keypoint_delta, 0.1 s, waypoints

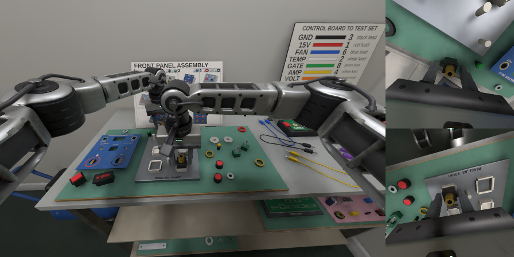R -35 320 260, 0 100 0, -100 0 -4, 39. L -131 336 466, 0 100 0, -94 0 -33, 48. Base. Camera 376, 0 60 80, 100 0 0

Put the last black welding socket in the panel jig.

R501500500498501500498500499 L500500500526499509473499490 B500500500
